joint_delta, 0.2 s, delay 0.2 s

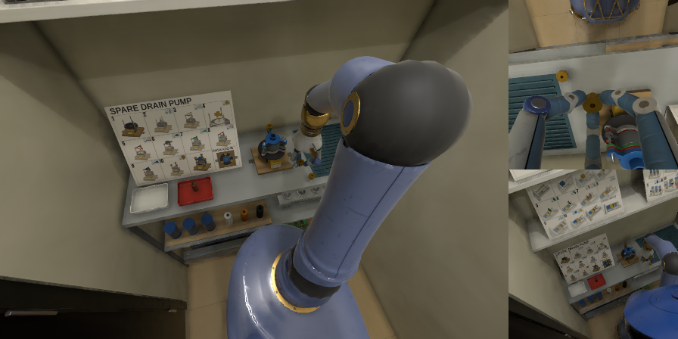R joints 19 7 2 122 0 51 -73, 399 -100 125, 1 0 -100, 55 83 0, 20, tips 0 -19 145, 16 9 145, -15 8 145. Torso joints 510. Base. Head -11 55. Camera 11 138 674, 57 -11 -81, -18 -98 0

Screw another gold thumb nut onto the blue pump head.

R499487553405496612043485t500507497i490495495m511493494 B500500500
